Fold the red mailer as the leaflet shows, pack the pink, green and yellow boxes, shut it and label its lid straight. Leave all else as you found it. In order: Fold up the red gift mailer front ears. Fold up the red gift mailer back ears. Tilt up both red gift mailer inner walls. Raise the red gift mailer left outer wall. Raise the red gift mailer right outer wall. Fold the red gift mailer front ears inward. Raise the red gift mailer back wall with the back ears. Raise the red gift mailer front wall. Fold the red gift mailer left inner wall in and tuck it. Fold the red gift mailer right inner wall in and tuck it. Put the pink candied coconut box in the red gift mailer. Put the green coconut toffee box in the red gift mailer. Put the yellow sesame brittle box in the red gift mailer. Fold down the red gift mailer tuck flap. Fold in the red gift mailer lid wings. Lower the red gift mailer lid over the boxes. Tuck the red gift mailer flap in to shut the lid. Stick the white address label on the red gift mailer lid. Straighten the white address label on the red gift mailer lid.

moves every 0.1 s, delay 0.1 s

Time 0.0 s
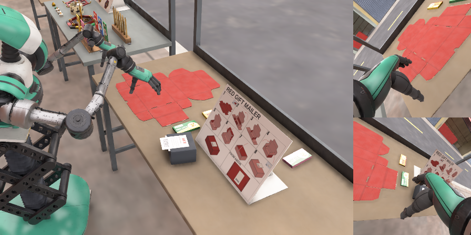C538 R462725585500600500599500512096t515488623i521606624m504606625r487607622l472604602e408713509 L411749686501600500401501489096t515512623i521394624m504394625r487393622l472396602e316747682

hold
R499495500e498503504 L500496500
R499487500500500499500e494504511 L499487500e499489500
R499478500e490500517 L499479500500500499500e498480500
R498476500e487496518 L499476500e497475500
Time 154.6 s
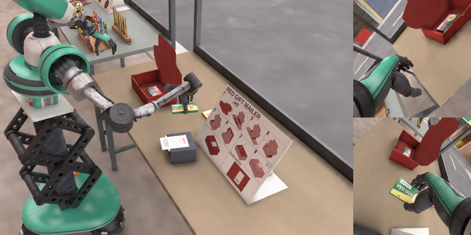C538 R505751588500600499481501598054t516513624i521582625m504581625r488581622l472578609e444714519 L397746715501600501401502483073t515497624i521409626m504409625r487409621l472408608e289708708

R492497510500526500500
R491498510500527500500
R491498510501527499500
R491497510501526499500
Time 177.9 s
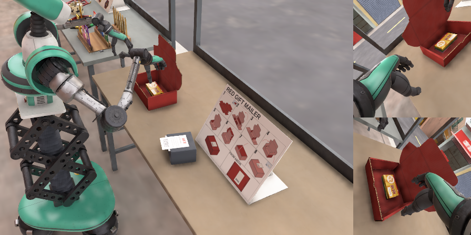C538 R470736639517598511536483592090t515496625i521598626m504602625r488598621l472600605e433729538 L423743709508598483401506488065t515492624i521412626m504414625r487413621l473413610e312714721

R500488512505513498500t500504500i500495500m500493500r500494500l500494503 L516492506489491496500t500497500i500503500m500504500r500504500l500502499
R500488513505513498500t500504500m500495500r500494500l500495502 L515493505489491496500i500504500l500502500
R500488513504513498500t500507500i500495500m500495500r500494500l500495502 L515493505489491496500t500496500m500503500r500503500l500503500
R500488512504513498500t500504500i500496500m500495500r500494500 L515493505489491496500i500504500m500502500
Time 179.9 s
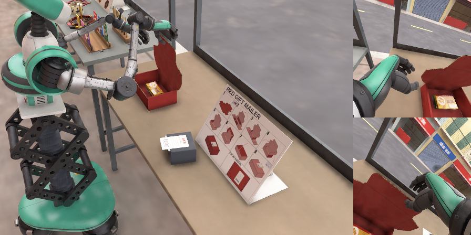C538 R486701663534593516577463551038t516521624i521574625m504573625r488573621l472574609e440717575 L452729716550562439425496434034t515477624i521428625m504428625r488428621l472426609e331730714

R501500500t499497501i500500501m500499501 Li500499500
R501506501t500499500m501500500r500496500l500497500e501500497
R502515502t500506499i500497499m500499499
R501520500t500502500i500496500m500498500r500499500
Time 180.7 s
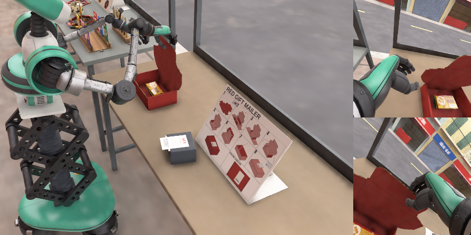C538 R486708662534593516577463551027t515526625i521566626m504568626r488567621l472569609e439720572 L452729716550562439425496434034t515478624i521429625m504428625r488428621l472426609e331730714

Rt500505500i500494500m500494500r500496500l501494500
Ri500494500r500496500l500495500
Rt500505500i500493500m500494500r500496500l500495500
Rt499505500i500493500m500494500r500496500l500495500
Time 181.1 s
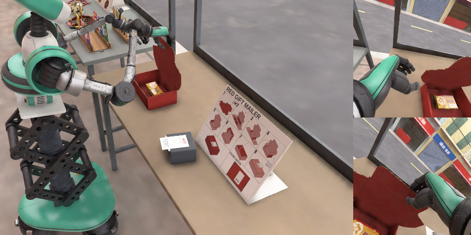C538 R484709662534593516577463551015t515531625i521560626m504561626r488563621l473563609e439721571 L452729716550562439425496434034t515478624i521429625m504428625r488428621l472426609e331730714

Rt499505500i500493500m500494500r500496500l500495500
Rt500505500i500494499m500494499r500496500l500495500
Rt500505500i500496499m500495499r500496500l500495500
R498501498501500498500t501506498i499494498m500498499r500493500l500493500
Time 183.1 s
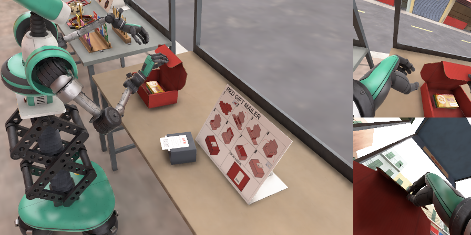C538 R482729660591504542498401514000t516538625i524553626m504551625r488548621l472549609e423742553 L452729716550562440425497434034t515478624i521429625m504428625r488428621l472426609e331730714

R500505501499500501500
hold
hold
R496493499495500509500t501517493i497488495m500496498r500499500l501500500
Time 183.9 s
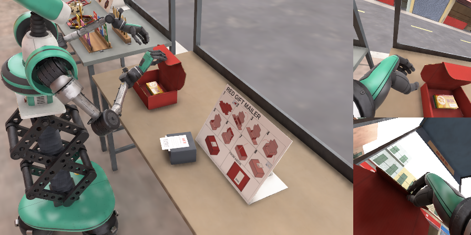C538 R480723659589521541514403521000t516537625i524553626m504551624r488548622l473549609e421744549 L452729716550562439425496434034t515478624i521429625m504428625r488428621l472426609e331730714

R482479492489500523500i500501500m500501500e507494503
R475486489489500525500t500496500i500503500m500504500r500504500l499504500e506495507 L501500501500500501500
R474492482489499525500t500498500i500503499m500503500r500504500l500505500 L500500500
R495507456495499523500t499493500i499510500m500508501r500513501l500513500
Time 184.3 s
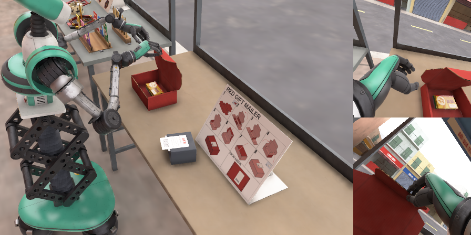C538 R472715656576554536543417534004t516536625i524555627m504553625r488550622l472551609e424742550 L452729716549562439425496434034t515478624i521429625m504428625r488428621l472426609e331730714

R522520431504499521500t499499499i498503499m500503500r500507500l500506500
R537523428511500523500t499494499i498506499m500508500r500508499l501507500e487484421 L501499499
R539518442514500526500t500499500i499500499m500503500r500503499l500504500
R535511462515501528500t500493500i499506499m500508500r500508500l500509500
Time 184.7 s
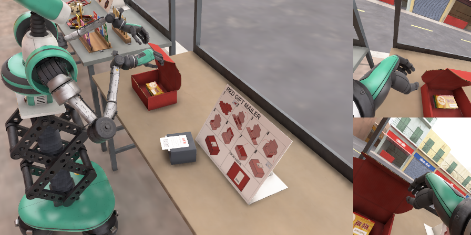C538 R476722633554574539567434534014t515531624i522561626m504559625r488560622l472560609e420739529 L452729716549563439425496435034t515478624i521429625m504428625r488428621l472426609e332730714

R530508475514501528500t500497500i499503500m500504500r500505500l500506500
R527506481514500528500t500493500i499507500m500507500r500507500l500508500
R527506481514500527500t500498500i500503500m500503500r500503500l500503500
R526506480515501527500t500497500i500504500m500504500r500504500l500504500 L500500500500500501500
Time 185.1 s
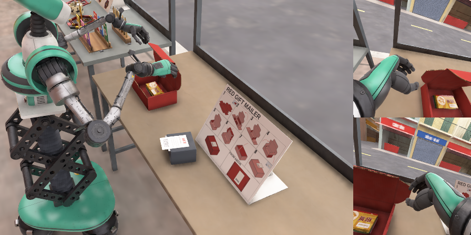C538 R488726621523580555588459522026t515526624i521566625m504567625r488567621l472569609e420732518 L452729716549563439425496434034t515478624i521429625m504428625r488428621l472426609e332730714

R526506480515501528500i500503500m500503500r500503500l500503500 L500500500
R526507481515501528500
R526508486514500526500t500501500i500501500m500501500r500499500l500499500 L504501500t500498500i500502500m500502500r500502500l500502500
R527509508509500516500t500506500i500497500m500498500l500499500 L523504498t500496500m500501500
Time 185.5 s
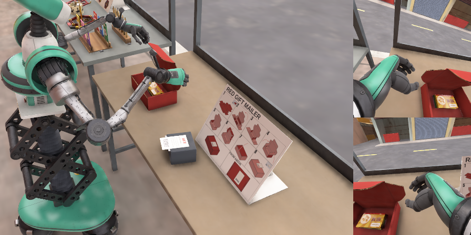C538 R498728613494570571598492516033t515523624i521571625m504571625r488571621l472573609e422729517 L452729716549563439425495435034t515478624i521429625m504428625r488428621l472426609e332730714

R528508529503500506500t500501500i500498500m500498500 L540506496t500498500m500502500
R519506528t500504500i500498500m500499500 L534505496t500497500i500502500
R507502513t500498500 Lt500501500i500501500
hold
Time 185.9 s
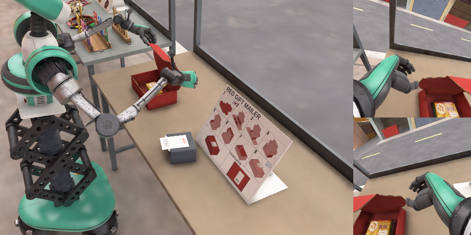C538 R508731620483562577598506517029t515526624i521569625m504570625r488570621l472572609e429730528 L464731715548563439424495435029t515475624i521431625m504430625r488430621l472428609e343730712

Li500499500
Ri500501500 L499499499
hold
R501502501 L502501500
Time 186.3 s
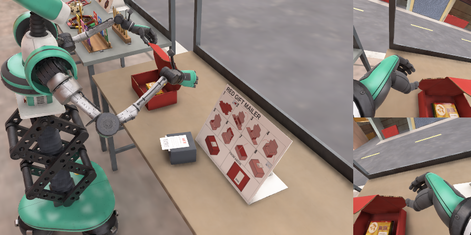C538 R507731620485563576599505516030t515525624i521569625m504570625r488570621l472572609e429730528 L464730715549563439425495435030t515476624i521431625m504431625r488430621l472428609e343730712

hold
L501499499
hold
L500500500
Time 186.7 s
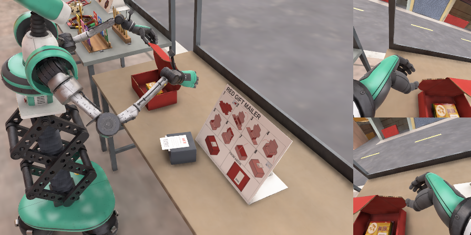C538 R508731621485563576599505516030t515525624i521570625m504570625r488570621l472572609e429730529 L464731715549563439425495435030t515476624i521430625m504431625r488430621l472428609e344731712

hold
R495502506501500498500r500497500l500497500 L501502492501500498500t500499500i500501500r500503500l500503500
R485506516503500495500t500505500i500498500m500499500 L503506477502500494500t500494499i500503499m500501500
R481508520503500494500t500501500m500498500r500499500l500498500 L504508470503500493500t500498500i500502500m500502500r500501500
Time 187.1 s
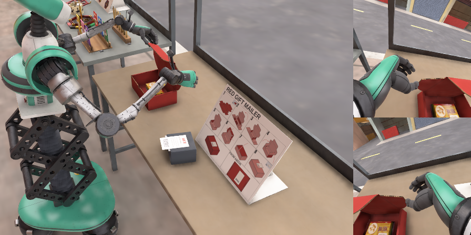C538 R506732622486562577599503516030t515525624i521570625m504570625r488568621l472571609e428730529 L465731712550563440424497434030t515475624i521431625m504431625r488432621l472429609e344731712

R486506517502500496500t500504500i500496500m500496500r500496500l500495500 L505506477t500496500i500505500m500505500r500504500l500505500
R492503510t500503500i500491500m500491500r500496500l500495500 L503503487t500493500i500509500m500510500r500504500l500505500
R493502503i500491500m500490500r500495500l500495500 L498502493t500497500i500501500m500501500r500505500
R492501498t500503500i500495500m500495500r500495500l500495500 L494501495t501492498i500503499m500501499r500505500l501505500
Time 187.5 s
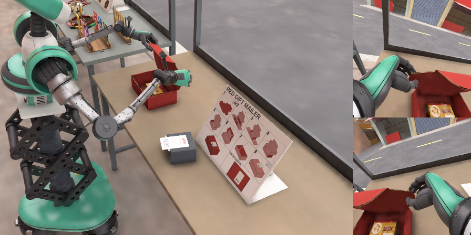C538 R501734628489561578599498516020t515529624i521563625m504564625r488564621l472566609e425734530 L466734704553561441425502434016t515469624i521438625m504438625r488436621l472434609e342735708

R491500497t500503500i500495500m500495500r500495500l500495500 L492499496t500499500i500503500m500503500l501505500
R489500498500505500500t500503500i500495500m499500500r500495500l500495500 L491500494500496500500t500498500i500504500m500504500r500505500l500505500
R487501498500513499500t500504500r500495500l500495500 L490501491500488499500t499500501m500504500r500505500l500505500
R485501499501521499500t500504500i500494500m500501500r500495500l500495500 L490501488500480499500t500498501i500504500m500499500r500505500l500505500
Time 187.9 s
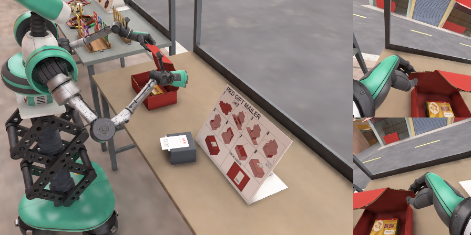C538 R498735627493561579599498511011t515532624i521556626m504560626r488558621l472560609e423735528 L463734702555561444427503431011t515466624i521440625m504439625r488441621l472440609e339736708

R482501501502526499500t500504500i500495500r500498500l500494500 L490500485499474499500t500497500i500504500m500499500r500499500l500505500
R481501504502528500500t500504500r500500499l500495500 L491500482499471499500t500496500i500504500r500500499l500505500
R481501507502529500500t500504500i500498499r500500499e479526533 L493501480499470498500t500496500i500505500r501501499
R482501509502529500500t500504500e482522539 L496501480499471498500t500496500i500502500r501503499
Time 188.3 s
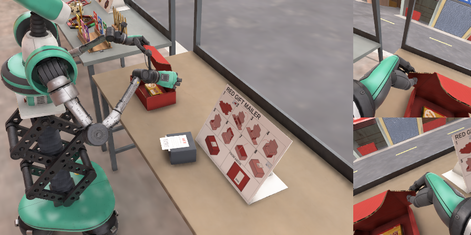C538 R492735627523560577597497474005t515537624i521553626m504560626r487560622l472554609e414745532 L459734698573560468458504410007t515463624i521444625m504438626r486437622l472446609e337745698

R481501512503529500500t500504500i500498499r501498500e484519545 L498501479498471498500t500496500i500499500r501503499
R482501514503529500500t499504500r501499500e487514548 L499501478498472498500t500496500i500500499
R484501515503528500500t500501499i499495498m500498499r501499500e493508547 L501501478498473498500t500498499i499506498m500502499r501501500l500499500e531506467
R487500513502520500500l500501500e500501533 L502500481499480499500t500500499r501501500l500498500e524500482
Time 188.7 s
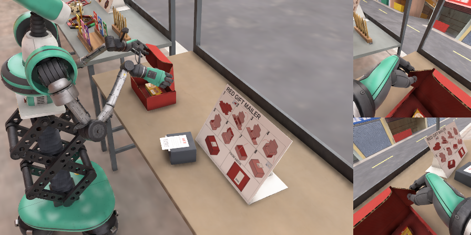C538 R486735629552558562578498437002t515541624i522556627m504561626r487560622l472553609e408752548 L458735693581558499497502400004t515458624i522441626m504437626r487439621l472447609e345753682

R489500510501506500500t500497500i500498499l500503500 L501499485500493500500t500503500i499504499m500503500r501502500l500496500
R492499508499494500500t500494500i500503499m500501500r500501500l500506500 L500499488500506500500t500508500i500498499m500501500r500499500l500493500
R493500508499485500500t500492501i500506500r500502500l500509500 L501500490500515500500t500509501i500496499r500499500l500492500
R494500508499481500500t500493500i500505499m500503500r500503500l500506500 L502500491501519500500t500508501i500496499m500497500r500497500l500493500
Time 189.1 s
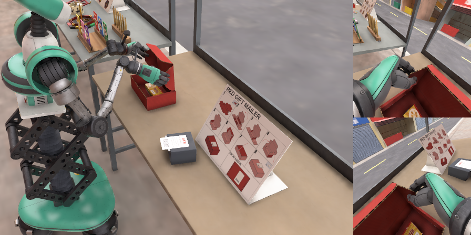C538 R483735633556558560574498433007t515538624i521560626m504560625r487560622l472557609e407753555 L458735687582558504503502400008t515462624i521439626m504440625r488439622l472442609e350753678

R496500507499479500500t500493500i500504498m500504500r500504500l500507500 L503500493501521501500t500507501i500496499m500496500r500497500l500493500
R498500506499478500500i500502498r500504500l500506500e507493472 L503500494501522501500t500505500i500497499m500495500r500496500l500494500e484494523
R498500504499479499500t500494500i500503498m500505500r500505500l500508500e509491471 L502500496501521501500t500505500i500497499m500495500r500495500l500494500e484492524
R498500503499484499500i500502499r500504500 L501500497500516500500t500504500e488493519
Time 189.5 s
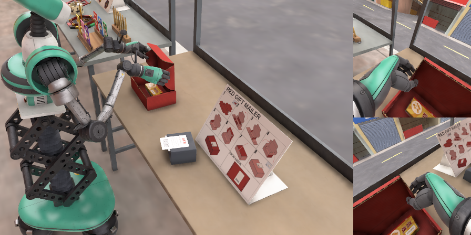C538 R481735636536558573590497457021t515530624i521568625m504564625r487564622l473566609e408751546 L459735684579559481474504403022t515471625i521432625m504435625r488435622l472433609e343752685

R499500502500491500500 L500500499500508500500
R500499501i500498500
Ri500497500 Li500504500
Ri500496500
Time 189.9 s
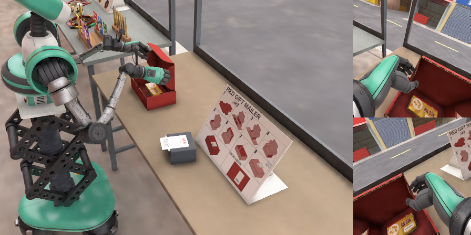C538 R480735636528559576595496468028t515526624i521571625m504567625r487568622l473570609e410749540 L459734683576559473464504407028t515474625i521429625m504433625r488432622l472430609e340750690

R498500494500495500500t500498500i500498500m500502500r500502500l500502500 L494501502500506500500t500502500i500503500m500498500r500498500l500498500
R496501481499484500500i500497500 L483502508500516501500
R495502468498476499500t500496500i500499500m500504500r500504500l500504500 L472501516501524501500t500504500i500501499m500496500r500496500l500496500
R497500458498472499500 L466500524501528501500
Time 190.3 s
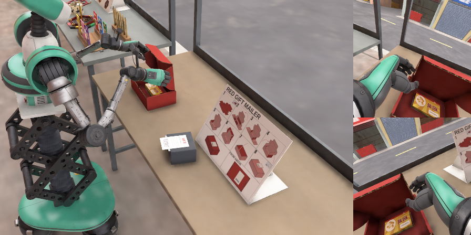C538 R479736632517559579598496481030t515525624i521570625m504569625r487569622l473571609e410747533 L455735685571560463451504413030t515475625i521430626m504431625r488431622l472429609e335748694

R505500459499471500500t500497500i500502500m500503500r500503500l500503500 L471499530501529500500t500503500i500499499m500497500r500497500l500497500
R517498465499473500500 L483499536501527500500i500498500
R527498471499476500500e518457475 L494499540501524501500t500500499i500499501m499500500r499500500e492462529
R530496483496478497500t500499500i500502500m500501500r500501500l500501500e520481501 L506496533504521502500t500501500i500498501m500499500r500499500l500499500e515483515
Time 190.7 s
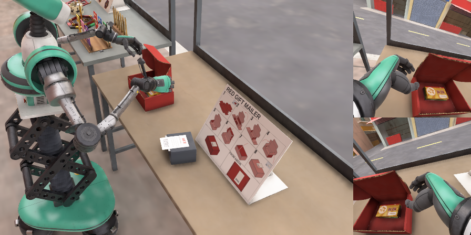C538 R481736617487561578598495520035t515522624i521572625m504572625r487573622l473575609e413728507 L444735696552561440422505438035t515478625i521429625m504428625r488427622l472426609e317730713

R526493501491480493500i500501500 L518493519511520502500
R522491514487481489500t500498500i500501500m500501500r500501500l500501500 L525491507516520502500t500502500i500498500l500498500
R521492518486481488500m500501500 L527492504518520503500t500501500i500499500l500499500
R520492519486481488500i500501500m500501500r500501500l500501500 L527493504519519503500t500501500i500499500m500499500r500499500l500499500
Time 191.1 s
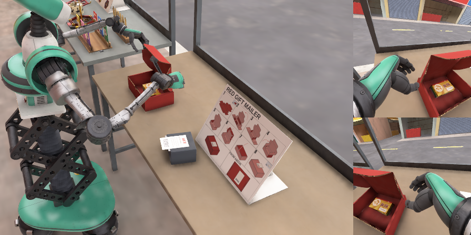C538 R491734617474573563587490548038t515521624i521573625m504573625r487574622l473576609e424723513 L451733703531572439407510464038t515480624i521427626m504427625r488427622l472424609e329725717

R520492519486481488500m500501500l500501500 L528492504519518503500
R520492518486481487500i500501500m500501500r500501500l500501500 L527492503519518503500t500501500i500499500m500499500r500498500l500499500
R519492518486482487500t501499500i500501500m500501500l500501500 L527492503519519503500r500499500
R508497526485475482500t501493500i500506500m500506500r500506500l500506500 L526497490523526501500t500506500i500494500m500495500r500494500l500494500
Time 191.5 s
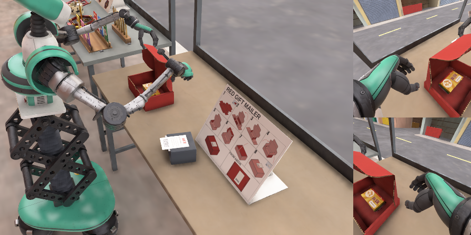C538 R499731624473588540568488572040t514520624i521574625m504574625r487575622l473577609e436720530 L461731705513588454401511494039t515480624i521426626m504426625r488425622l472424609e350721717

R492504537484465476500t500489500i500511500m500511500r500511500l500508500 L523504471529535497500t500511500i500489500m500489500r500489500l501490500
R486507533487468478500 L516507468525532496500r500490500l501492500
R491503516494483488500 L507504483513517497500
Rl500503500 Ll500498500
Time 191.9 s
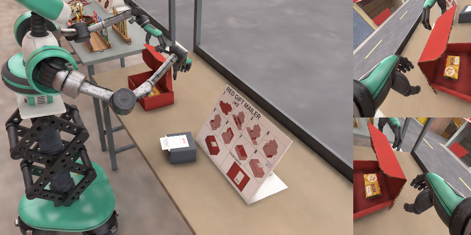C538 R498733635489599513531491595059t515510624i521584625m504584625r487585622l473584609e444714546 L469733697502599483408509538059t515490624i521416626m504416625r488415622l473414609e367714712

R499499499l500503500
hold
hold
hold
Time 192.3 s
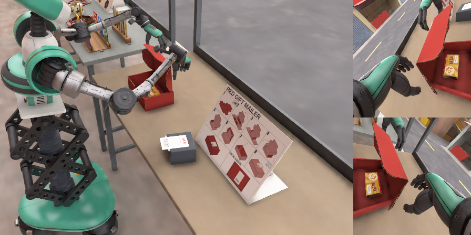C538 R497733635489599513529490595062t515509624i521585625m504585625r487586622l473588609e444714547 L469733697503599484408509539061t515491624i521415626m504415625r488414622l472412609e367714712

L499499500
hold
hold
hold
R492499496501499499500 L491500496498498499500i500499500l500499500
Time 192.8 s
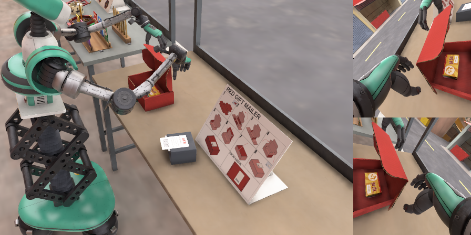C538 R497733635489599513530490595062t515509624i521585625m504585625r487586622l473588609e444714547 L469732697503599484408509538061t515491624i521415626m504415625r488414622l472412609e367714712

R484500494502499498500t500499500i500501500m500501500r500501500l500501500 L483500491496495498500t500501500m500499500r500499500
R481500497503502501500 L484500487495493499500i500499500
R484500502503507505500t500504500i500497500m500497500r500497500l500497500 L492500485494492501500t500497500i500503500m500503500r500503500l500502500
R490501505504513510500t501505500i500498500m500499500r500496500l500495500 L498501488491488502500i500501500m500501500r500505500l500505500
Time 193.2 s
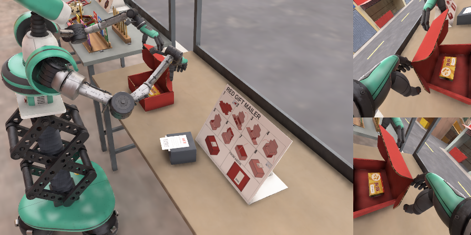C538 R493733634490598516530488595063t515508624i521586625m504586625r487586622l473589609e442716542 L464733694506598480406512532063t515492624i521415626m504414625r488414622l472411609e361718714

R494502505506518512500t501509500i500495500m500498500r500494500l500494500 L501502492488484502500t501492500i500503500m500502500r500506500l500506500
R494502504509521513500t501514499i500493500m500496500r500495500l500495500 L500502493486482501500t502486499i500506499m500503499r500505500l500505500
R492501503511522511500t501513499i500493500r500496500 L498501493486481498500
R490502502512524509500t502515498i500492499m500494499r500496500l500496500 L496502492487478496500t502485498i500508499m500506499r500504500l500504500
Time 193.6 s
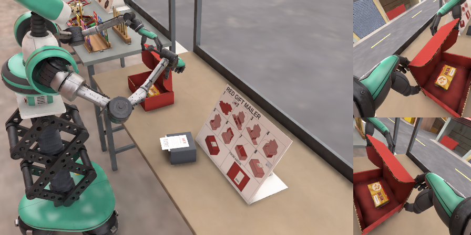C538 R489734636480594528553487584052t514515624i521581625m504583625r487581622l473582609e439720538 L464733689509594466401513511054t514486624i521418625m504417625r488420622l473418610e357721714

R489503501513523506500t502513498i500492499m500494499r500496500l500496500e484513476 L494502491488477494500t501490499i500506500m500506500
R487505499511516502500 L490504491492484493500t502487498i500508500m500506500r500505500l500505500e471511502
R484507496507508499500t502509499i500492500m500495500r500494500l500495500 L486506491497492494500
R483511494t502504500i500494500r500494500l500495500 L484511491499497497500i500508499m500505500r500506500l500505500
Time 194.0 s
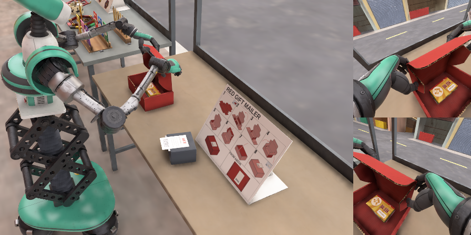C538 R485735637483586548576480562033t514528623i521574625m504576624r487576622l473577610e433725529 L462734686527586457404520480037t514476623i521424625m504424624r488424622l472422610e347727714

R483516493501500501500t502502500i500496500 L484516491498500499500t502495499i500506499r500505500l500505500
R483520493503499499500t501498501i500498500r500499500l499499500 L484520492499501497500t501500500i500504499m500502500r500502500l500502500
R484522493505499496500t501493501i500501500m500501501r500503500l499503500 L484522492500501494500t501506501i500500501m500498500r500497500l500497500
R485523493506499493500t501488501i500505500m500504501r500507500l500507500 L485524492501501491500t501511502i500496501m500495501r500493500l500493500
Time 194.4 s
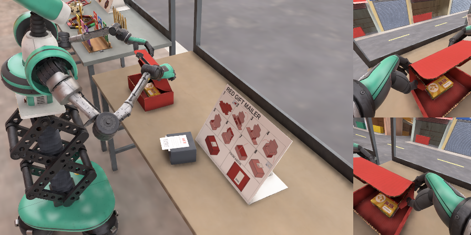C538 R478739634486584553577476559029t514529623i521572625m504573624r487570622l473573610e427727522 L456739683532584456406524477029t514472623i521427625m504428625r488430622l472428610e337729714

R486523494507499492500t501491501i500503500m500502501r500504500l500504500 L486524493501501490500i500497501m500497501r500495500l500495500
R488524495509498492500t502489501i500505500m500504500r500506500l500505500 L488524494501501488500t502511501i500495500m500495501r500495500l500495499
R491523496508497493500t502495501i500499500m500499500r500500499l500499500 L491524495501503490500t502505501i499500500m500501500r500501500l500501500
R496517496498490499500t503496501r500499500 L495518499503510501500i500501500l500501500
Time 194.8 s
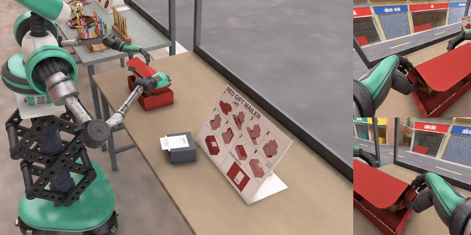C538 R473748632493579561574462556043t513519624i521576625m504576625r487576622l472578610e419730514 L451748680544579456410538479044t513482624i521423626m504423625r488423622l472421610e325732712

R501510497488484505500t503502500i500499500m500499500l500500499 L499511503504516513500t502498500i500501500m500501500l500502500
R504503498488487505500t502511499i500498500m500497499r500496500l500496500 L501504504503513513500t502489498i500503499m500502499l500504500
Lr500501500
Lt502490499r500501500
